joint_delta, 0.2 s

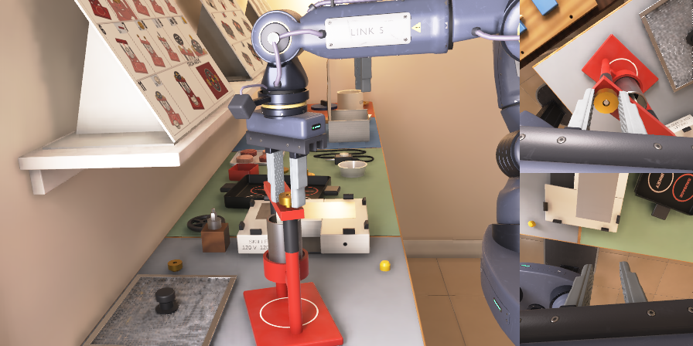R joints -5 7 11 77 -21 101 -2, 402 -247 319, 0 0 -100, 26 -97 0, 32. L joints -15 26 -12 67 -15 88 58, 521 245 236, 1 0 -100, 80 -60 1, 29. Torso joints 478. Base. Camera 430 1012 500, 16 -95 -28, -99 -15 -7

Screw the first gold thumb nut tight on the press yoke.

R500500500500500500500500 L531495549505480507239495 B500500500
